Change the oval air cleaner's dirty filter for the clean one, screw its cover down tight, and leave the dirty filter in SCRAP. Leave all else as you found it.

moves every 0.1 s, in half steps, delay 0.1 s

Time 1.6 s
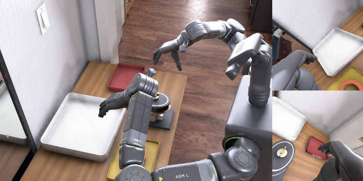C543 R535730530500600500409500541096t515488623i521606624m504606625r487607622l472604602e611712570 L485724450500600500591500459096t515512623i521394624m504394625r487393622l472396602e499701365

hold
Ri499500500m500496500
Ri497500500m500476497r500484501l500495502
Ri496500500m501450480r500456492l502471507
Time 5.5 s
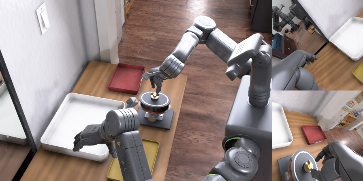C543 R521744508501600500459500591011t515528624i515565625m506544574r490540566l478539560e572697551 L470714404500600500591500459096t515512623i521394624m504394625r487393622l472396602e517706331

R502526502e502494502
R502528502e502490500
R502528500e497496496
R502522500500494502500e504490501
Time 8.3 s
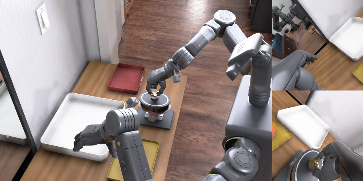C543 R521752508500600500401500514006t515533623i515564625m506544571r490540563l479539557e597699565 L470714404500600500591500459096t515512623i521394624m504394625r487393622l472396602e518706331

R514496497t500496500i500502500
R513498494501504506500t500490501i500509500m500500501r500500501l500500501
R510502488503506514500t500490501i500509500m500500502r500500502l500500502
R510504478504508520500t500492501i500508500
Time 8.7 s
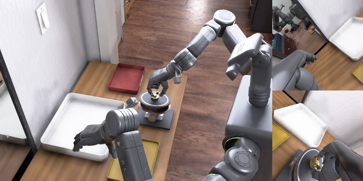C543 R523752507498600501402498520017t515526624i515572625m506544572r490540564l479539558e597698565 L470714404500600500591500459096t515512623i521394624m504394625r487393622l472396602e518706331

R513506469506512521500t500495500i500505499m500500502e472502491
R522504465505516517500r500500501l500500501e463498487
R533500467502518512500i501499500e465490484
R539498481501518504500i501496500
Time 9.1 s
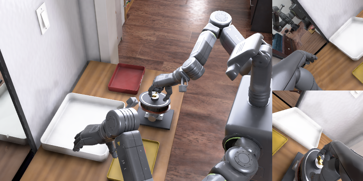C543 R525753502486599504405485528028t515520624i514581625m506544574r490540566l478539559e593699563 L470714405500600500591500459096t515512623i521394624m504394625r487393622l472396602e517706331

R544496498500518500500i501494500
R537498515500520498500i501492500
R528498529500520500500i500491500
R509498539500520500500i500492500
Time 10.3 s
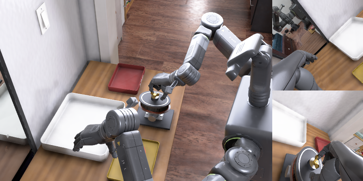C543 R522753506488599510423485562025t515519624i514574625m506544574r490540566l478539560e582697558 L470714405500600500591500459096t515512623i521394624m504394625r487393622l472396602e517706331

R511496451500518500500i501502500e443468447
R527496460500518502500e459460453
R538496475500518502500i501496500e475456462
R544498494500518500500i501494499e489456474
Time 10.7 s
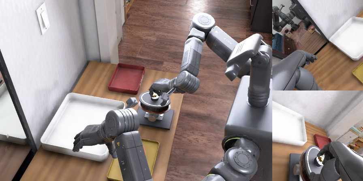C543 R524752498489599511432484571029t515519624i514582626m506544574r490540566l478539560e571693548 L470714404500600500591500459096t515512623i521394624m504394625r487393622l472396602e517706331

R541498513500520498500i501492499e508454486
R531498527500520498500i500492499e518456497
R515498538500520500500i500495500e520464498
R496498542500520500500e520462498
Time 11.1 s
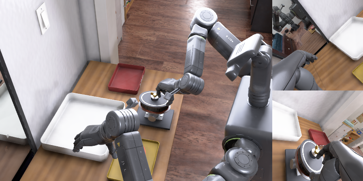C543 R530752500491599513441484579024t515519624i516573625m506544574r490540566l478539560e571684545 L471714404500600500591500459096t515512623i521394624m504394625r487393622l472396602e517706331

R479498539500520500500e510468490
R464498527500520500500i499503500e496472480
R456498512500520500500i498505501
R454498494500520500500i498506501
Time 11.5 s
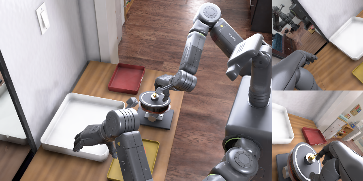C543 R526752506493599514452484586023t515519624i516569625m506544574r490540566l478539560e573678543 L471714404500600500591500459096t515512623i521394624m504394625r487393622l472396602e517706331

R457498477500520500500i499506501
R471498463500518500500i500505500e456496447
R485498454500518500500e460484438
R505496452500518502500i501499500e468478439
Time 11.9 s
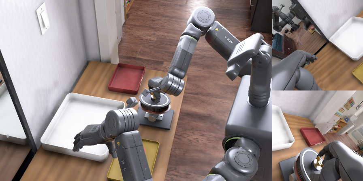C543 R518752502495599515464484592027t515519624i513579626m507544574r490540566l478539560e566678536 L470714405500600500591500459096t515512623i521394624m504394625r487393622l472396602e517706331

R521496459500520502500i502497500e477484451
R534496473498520500500i502494500
R541498490498518500500i501493499
R542498508500518500500i500492499
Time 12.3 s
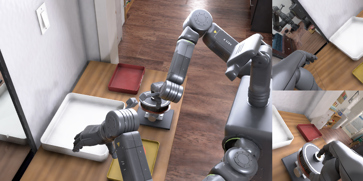C543 R522752495496599515477484596028t515519624i516579626m506544574r490540566l478539560e562675527 L470714404500600500591500459096t515512623i521394624m504394625r487393622l472396602e517706331

R535498526500520500500i500494499
R519498539500522500500
R502500546500520498500e513498518
R484500544500520498500i499503501e508488501
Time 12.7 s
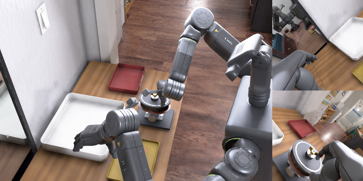C543 R527752500498599516489484598023t515519624i516569624m506544574r490540566l478539560e563675529 L471714404500600500591500459096t515512623i521394624m504394625r487393622l472396602e517706331

R467500533500520500500i498505501e500486488
R457498518500520502500i498506501
R452498503500520502500i499506501
R457498486500520500500i500505501
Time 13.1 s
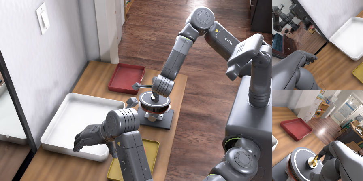C543 R521752505500599516502484599024t515519624i514573625m507544574r490540566l478539560e563673528 L471714404500600500591500459096t515512623i521394624m504394625r487393622l472396602e517706331

R464498470500518500500i501503500
R480498459500518500500
R498496456500518502500i501497500
R515496461500520500500i501494500
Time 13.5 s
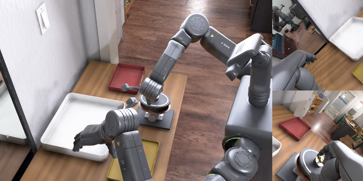C543 R515752500503599516515484598029t515519624i514582626m506544574r490540566l478539560e558676521 L470714404500600500591500459096t515512623i521394624m504394625r487393622l472396602e517706331

R529496472498520500500i501492500
R540498486498520500500i501491499
R544498506500520500500i500493499
R537498524500520500500
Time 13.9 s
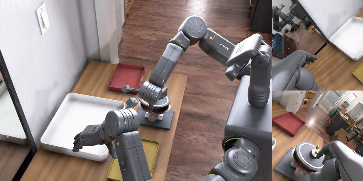C543 R519752495504599515527484595025t515519624i516573625m506544574r490540566l478539560e556677518 L470714404500600500591500459096t515512623i521394624m504394625r487393622l472396602e517706331

R526498540500520500500i499501500
R509500547500520500500i499503500
R491500549500520500500i499505500
R475498541496520501500i499506501
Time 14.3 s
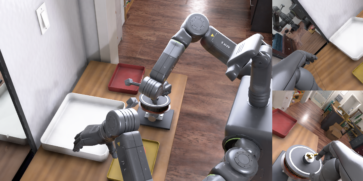C543 R523752502506599515539484590023t515519624i516569624m506544574r490540566l478539560e558677523 L471714404500600500591500459096t515512623i521394624m504394625r487393622l472396602e517706331

R465494529489518506500i499507501
R464490517482516512500e509500515
R471488505478512514500i500504500e511496514
R482488499484508511500e508498513
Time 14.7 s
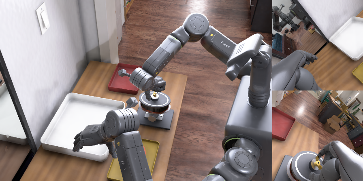C543 R517751507504600506551493586027t515519624i514577625m506544574r490540566l478539560e559679526 L470714404500600500591500459096t515512623i521394624m504394625r487393622l472396602e517706331

Ri501499500
R498496498496500503500i501497500
Ri501495500
Ri501494500
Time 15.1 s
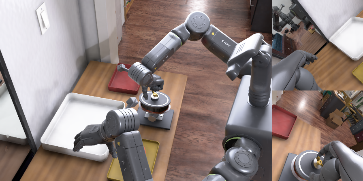C543 R515750506500600500553500585028t515519624i514580625m506544574r490540566l478539560e560678528 L470714404500600500591500459096t515512623i521394624m504394625r487393622l472396602e517705331

Ri501493500
Ri501493500
Ri501494500
Ri501494499
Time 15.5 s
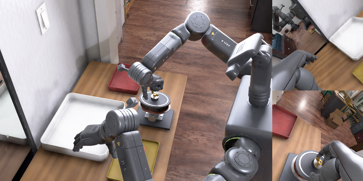C543 R514750506500600500553500585026t515519624i515576626m506544574r490540566l478539560e560679528 L470714404500600500591500459096t515512623i521394624m504394625r487393622l472396602e518706331

hold
hold
hold
R497500496
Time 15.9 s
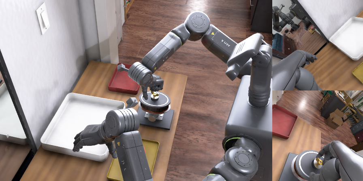C543 R514750506500600500553500585025t515519624i515575625m506544574r490540566l478539560e560679528 L470714404500600500591500459096t515512623i521394624m504394625r487393622l472396602e518706331

R492502491
R489502484
R488500478
R493498471
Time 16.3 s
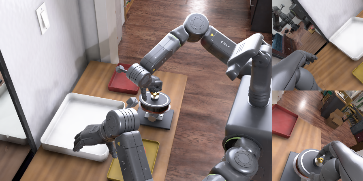C543 R513751504500600500553500585026t515519624i515575625m506544574r490540566l478539560e559679527 L470714404500600500591500459096t515512623i521394624m504394625r487393622l472396602e517705331

R500498465
R512498467
R523498471i500497500
R533496482
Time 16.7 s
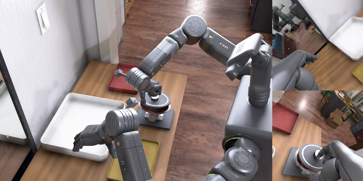C543 R513751498500600500552500585024t515519624i516573625m506544574r490540566l478539560e557680523 L470714404500600500591500459096t515512623i521394624m504394625r487393622l472396602e518706331

R535496491i499499500
R529496503i499502500
R521496506i499503500
R513496506
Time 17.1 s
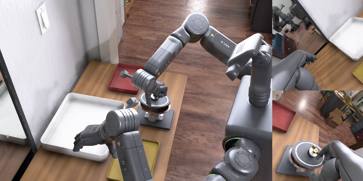C543 R518750496500600500552500585024t515519624i515573625m506544574r490540566l478539560e558678524 L471714404500600500591500459096t515512623i521394624m504394625r487393622l472396602e517705331

hold
hold
hold
R487490508t500505500i500496500
